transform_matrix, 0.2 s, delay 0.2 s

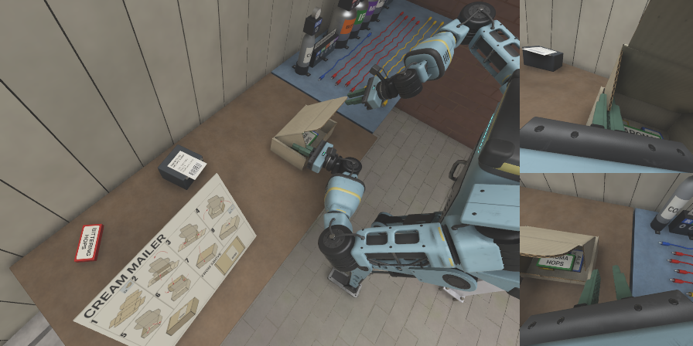R 512 -149 182, 69 3 -72, 29 -93 24, 23. L 566 114 100, 99 9 -8, 10 -99 8, 2. Base. Camera 356 690 858, 27 -44 -86, -78 -62 7
right matrix: 0.660 0.291 0.692 0.512 0.373 -0.927 0.034 -0.149 0.652 0.235 -0.721 0.182; gripper: 0.023
left matrix: 0.076 0.100 0.992 0.566 0.086 -0.992 0.094 0.114 0.993 0.078 -0.084 0.100; gripper: 0.002
base: 0.000 0.000 0.000

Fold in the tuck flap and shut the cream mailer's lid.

right matrix: 0.507 0.714 0.483 0.539 0.787 -0.612 0.078 -0.158 0.351 0.341 -0.872 0.214; gripper: 0.074
left matrix: 0.072 0.105 0.992 0.567 0.082 -0.992 0.099 0.114 0.994 0.075 -0.080 0.099; gripper: 0.000
